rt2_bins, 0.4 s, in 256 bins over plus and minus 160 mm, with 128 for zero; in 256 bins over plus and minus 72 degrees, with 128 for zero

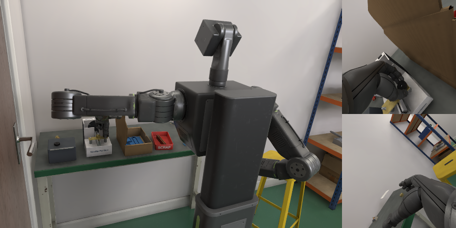R 288 -261 90, 96 28 6, 28 -96 4, 81, tips 13 -10 103, 18 89 104, 3 90 105, -11 90 102, -24 88 86. L 483 326 99, 0 0 -100, -98 18 0, 20, tips 13 -22 105, 20 -55 106, 6 -55 106, -8 -34 56, -18 -33 50. Base. Camera -691 529 653, 85 -40 -34, -40 -91 8

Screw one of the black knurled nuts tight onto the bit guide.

0 128 128 128 128 128 128 0 128 128 128 128 128 128 128 128 128 128 128 128 128 128 128 127 128 127 128 128 78 250 130 112 122 126 137 125 127 136 125 128 128 126 129 128 126 128 128 128
